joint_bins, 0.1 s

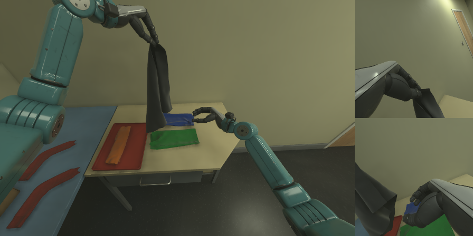R joints 30 20 -21 91 62 -38 46, 592 -84 1050, 17 94 -31, 98 -18 0, 34, tips 15 23 125, 21 71 125, 4 72 126. L joints 84 17 -29 74 62 -70 12, 642 80 1353, 28 -51 -81, -78 37 -50, 0, tips 14 -38 125, 19 -51 126, 4 -48 126. Torso joints 383. Base. Head 0 41. Camera 128 0 1447, 75 0 -66, 0 -100 0

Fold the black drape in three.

128 128 128 128 128 128 128 90 128 128 128 128 128 128 128 128 128 128 128 128 128 128 128 128 0 128 128 128 128 128 128 128 128 128 128 128 128 128 128 128
